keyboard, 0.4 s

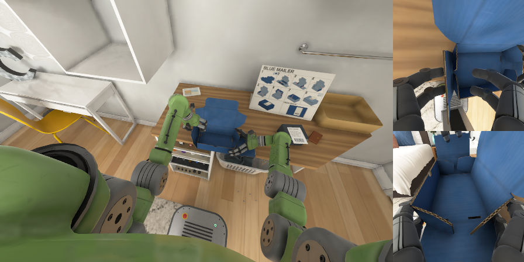R 193 695 421, -88 41 23, 26 3 96, 126, tips 18 -80 142, 18 89 137, -18 76 145, -18 -76 144. L -12 615 471, 31 93 18, 93 -26 -27, 45, tips 18 30 131, 18 -30 131, -18 -30 131, -18 30 131. Base. Camera 726, -3 81 59, 100 3 0

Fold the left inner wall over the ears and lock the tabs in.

R> x16 thumb 0 9 2 index 0 -9 3 middle 0 -19 3 ring 0 15 2 L> d50 f3 s18 i2 q1 j3 x1
